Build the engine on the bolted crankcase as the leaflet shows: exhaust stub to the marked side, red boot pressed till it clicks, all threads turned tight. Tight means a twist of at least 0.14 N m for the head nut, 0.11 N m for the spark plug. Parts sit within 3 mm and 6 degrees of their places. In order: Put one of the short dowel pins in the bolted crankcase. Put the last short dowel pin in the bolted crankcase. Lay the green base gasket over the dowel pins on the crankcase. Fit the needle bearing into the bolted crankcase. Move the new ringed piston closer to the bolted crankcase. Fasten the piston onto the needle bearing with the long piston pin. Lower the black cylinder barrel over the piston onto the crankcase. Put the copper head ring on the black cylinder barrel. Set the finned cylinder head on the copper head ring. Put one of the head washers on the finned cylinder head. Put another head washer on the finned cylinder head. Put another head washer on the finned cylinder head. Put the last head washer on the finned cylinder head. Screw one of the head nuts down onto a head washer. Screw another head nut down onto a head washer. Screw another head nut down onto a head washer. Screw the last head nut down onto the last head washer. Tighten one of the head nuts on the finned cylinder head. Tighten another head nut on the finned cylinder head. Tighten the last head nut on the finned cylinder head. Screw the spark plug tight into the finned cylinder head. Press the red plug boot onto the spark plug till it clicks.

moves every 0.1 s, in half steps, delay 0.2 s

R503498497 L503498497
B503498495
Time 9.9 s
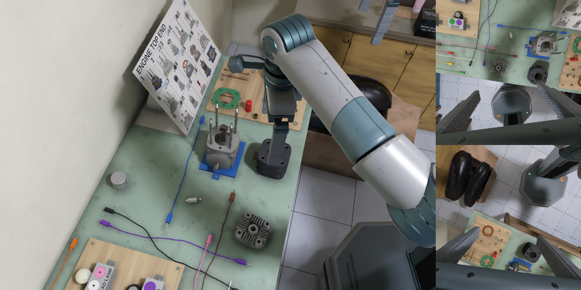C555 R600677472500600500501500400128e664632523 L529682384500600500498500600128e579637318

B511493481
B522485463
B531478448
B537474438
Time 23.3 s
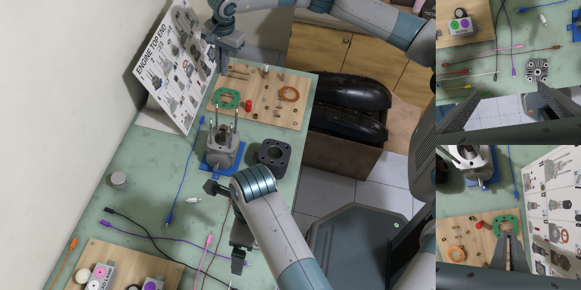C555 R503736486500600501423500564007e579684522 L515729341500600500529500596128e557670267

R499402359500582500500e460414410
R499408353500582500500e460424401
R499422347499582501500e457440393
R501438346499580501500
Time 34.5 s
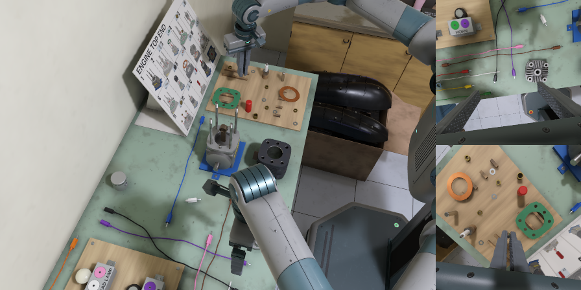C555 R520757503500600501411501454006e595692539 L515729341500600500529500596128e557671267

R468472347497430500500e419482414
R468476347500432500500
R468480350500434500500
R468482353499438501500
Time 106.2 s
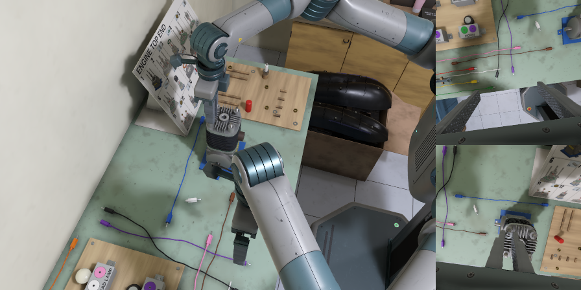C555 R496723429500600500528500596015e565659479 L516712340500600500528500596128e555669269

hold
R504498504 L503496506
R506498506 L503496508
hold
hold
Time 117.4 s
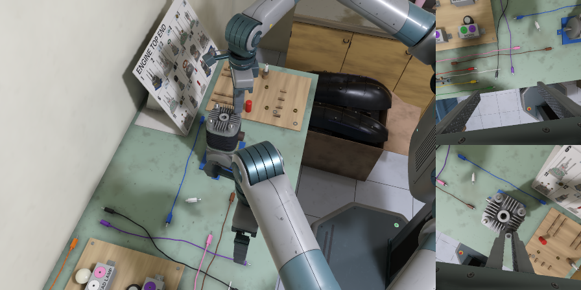C555 R514726440499600500489500599015e573658503 L516712341500600500528500596128e555668269

hold
hold
R503502503500500500505
hold
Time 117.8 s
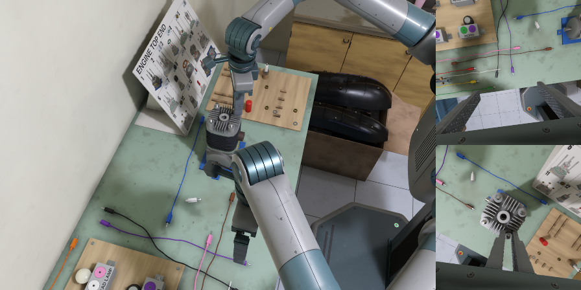C555 R514727440499600500489500599015e573658503 L516712341500600500528500596128e555668269

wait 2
R504492501
R504476501
R511464506
R526460511
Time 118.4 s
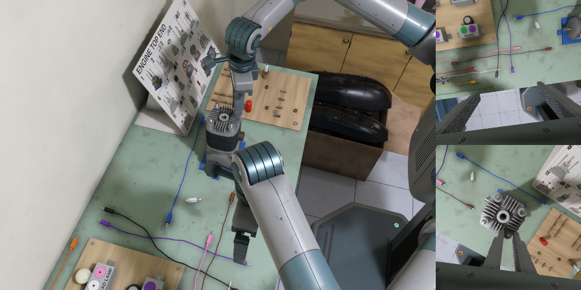C555 R514727441499600500489500599020e573658503 L516712341500600500528500596128e555668269

R551480525
R581508541
R604542555
R616570562
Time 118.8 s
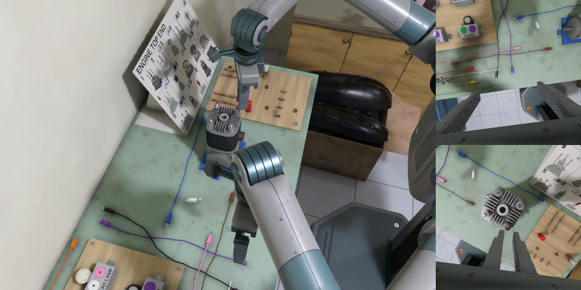C555 R520723444499600500489500599020e577655508 L516712341500600500528500596128e555668269

R619588562500500497505
R618600560e553544586
R613610556e550548578
R609616555
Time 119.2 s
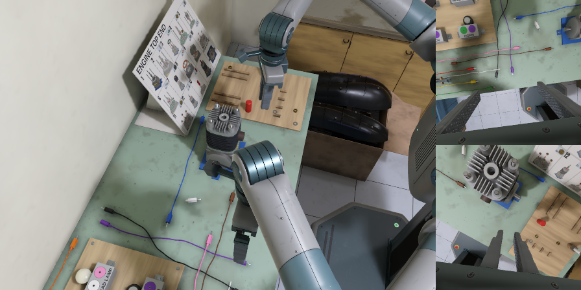C555 R539736454499600500489500599025e587660524 L516712341500600500528500596128e555668269

R603620552
R599624550
R589620546
R577612536
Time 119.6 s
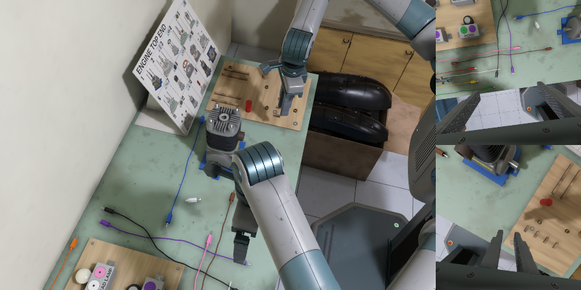C555 R556756462499600500489500599025e595670536 L516712341500600500528500596128e555669269

R557592528
R538570518e514542520
R523544511
hold
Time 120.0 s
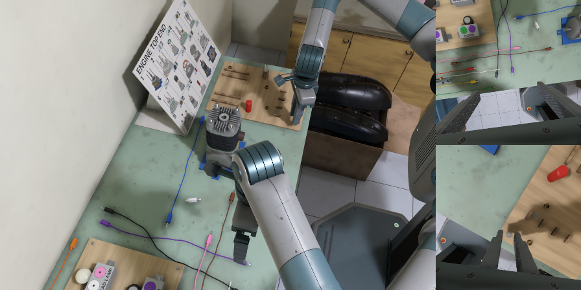C555 R566772468500600500489500599025e600681542 L516712341500600500528500596128e555668269

hold
hold
hold
hold
hold
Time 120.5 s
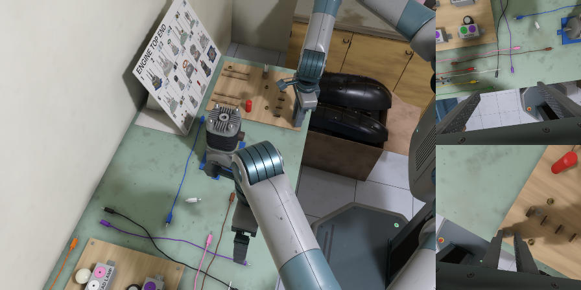C555 R567775468500600500489500599025e600682542 L516712341500600500528500596128e555668269

R500498500
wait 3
R501506499500500500496
R503514497
R503516497
hold
R503504500
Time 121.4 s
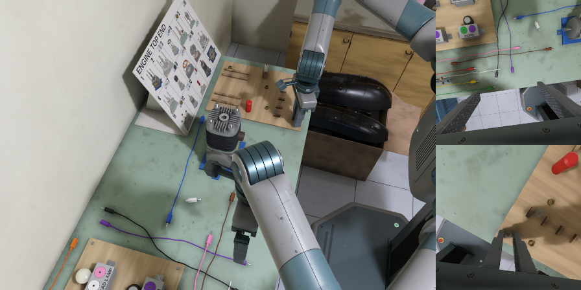C555 R567777468500600500489500599021e599684542 L516712341500600500528500596128e555668269

R503502500500500500492
hold
hold
hold
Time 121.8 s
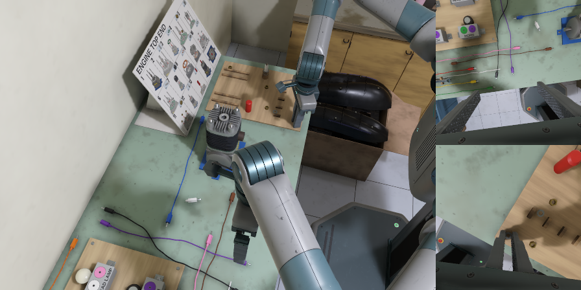C555 R567777468500600500489500599015e599684542 L516712341500600500528500596128e555668269

R500486500
R496466496
R483434486
R467408473e481440476
R447384459e469426461
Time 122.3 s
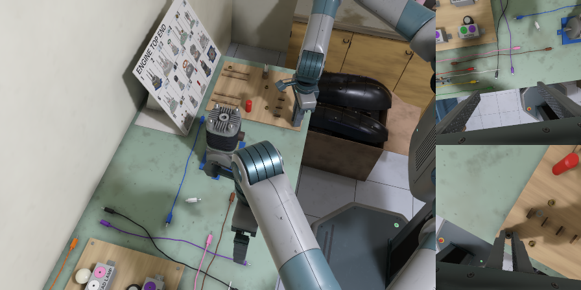C555 R566773467500600500489500599015e599681542 L516712341500600500528500596128e555668269

R432372449e460420446
R421368441e453422437
R413370434e449428427
R408376431e446434418
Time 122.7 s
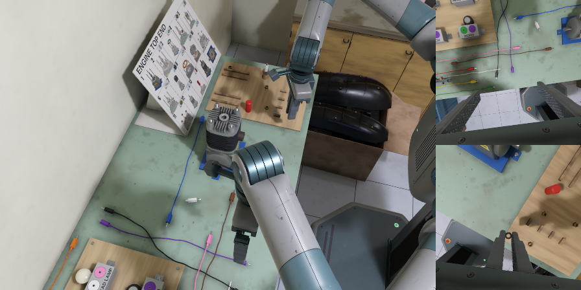C555 R556754460500600500489500599015e593669534 L516712341500600500528500596128e555668269

R403382427e444442411
R399392423e442450403
R394400420e440460396
R386414416e436470383
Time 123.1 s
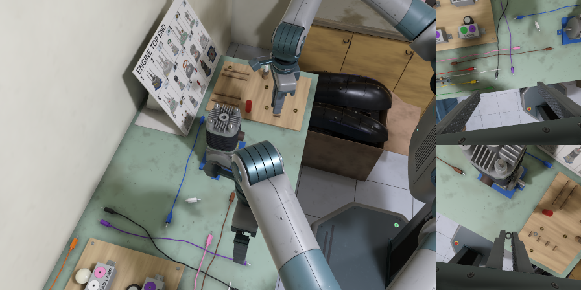C555 R540734448501600500489500599015e584658520 L516712341500600500528500596128e555668269

R382428414e436480374
R388454417
R401478427
R428502445
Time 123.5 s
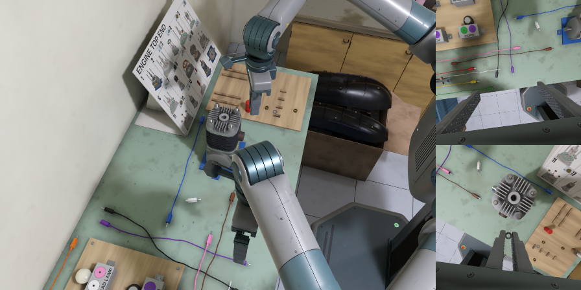C555 R521721433501600500489500599015e574654500 L516712341500600500528500596128e555668269

R453514468
R477514486
R492508497
hold
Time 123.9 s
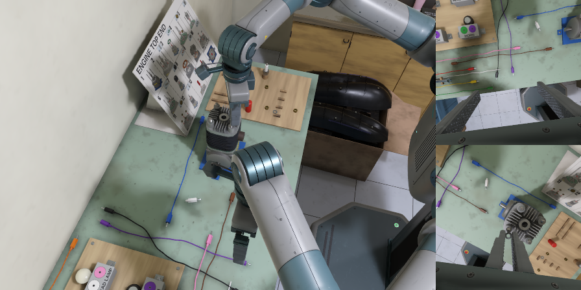C555 R510722426501600500489500599015e568656489 L516712341500600500528500596128e555668269

hold
R503500500
hold
hold
hold
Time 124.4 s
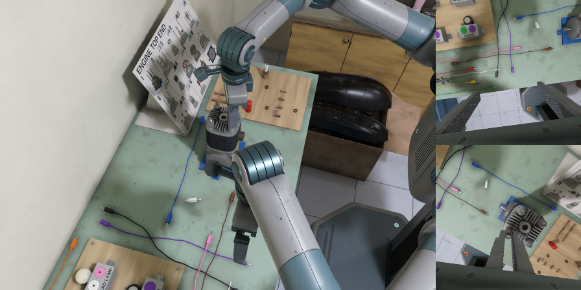C555 R510723426500600500489500599015e568656488 L516712341500600500528500596128e555668269

hold
R506498503
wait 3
R500502503499500501500
R499504501499500504500
